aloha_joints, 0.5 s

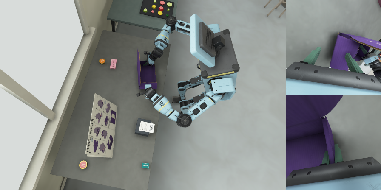R joints 104 41 -96 109 46 -70 75, 559 -171 24, 48 2 -88, 4 -100 0, 9. L joints 100 41 -73 90 96 -73 47, 561 141 103, 2 -49 -87, 3 -87 49, 80. Torso joints 390. Base. Camera 739 754 1464, -10 -38 -92, -100 3 9
[1.743, 0.709, -1.268, 1.575, 1.677, -1.275, 0.817, 0.73, 1.813, 0.716, -1.674, 1.900, 0.809, -1.216, 1.317, 0.09, 0.390, 0.000, 0.000, 0.000]

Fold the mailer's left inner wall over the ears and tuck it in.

[1.779, 0.542, -1.335, 1.518, 1.608, -1.241, 0.937, 0.70, 1.796, 0.717, -1.683, 1.900, 0.766, -1.197, 1.336, 0.07, 0.389, 0.000, 0.000, 0.000]
